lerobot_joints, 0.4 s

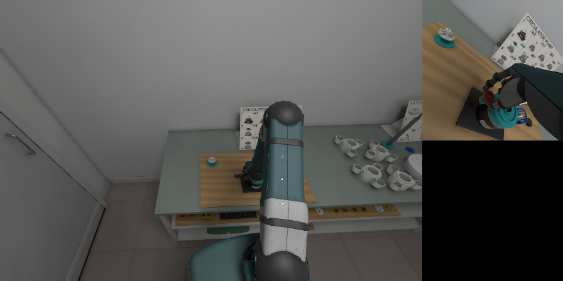R joints 19 56 121 -33 0, 514 -140 872, 0 0 -100, 95 -32 0, 4, tips -1 32 125, 31 59 126, 6 44 77. Torso joints 787. Camera 18 158 1739, 67 -12 -73, -18 -98 0
{"j1.pos": 18.9, "j2.pos": 55.7, "j3.pos": 120.6, "j4.pos": -33.4, "j5.pos": -0.2, "grip.pos": 4, "thumb_x.pos": -0.5, "thumb_y.pos": 32.4, "thumb_z.pos": 125.0, "index_x.pos": 30.5, "index_y.pos": 59.1, "index_z.pos": 125.9, "middle_x.pos": 5.7, "middle_y.pos": 44.0, "middle_z.pos": 77.3, "t1.pos": 787.3}

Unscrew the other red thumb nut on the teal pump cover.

{"j1.pos": 18.9, "j2.pos": 55.7, "j3.pos": 120.6, "j4.pos": -33.4, "j5.pos": -0.2, "grip.pos": 18, "thumb_x.pos": 17.3, "thumb_y.pos": 24.0, "thumb_z.pos": 124.7, "index_x.pos": 14.4, "index_y.pos": 68.4, "index_z.pos": 125.4, "middle_x.pos": 5.7, "middle_y.pos": 44.1, "middle_z.pos": 77.4, "t1.pos": 787.3}
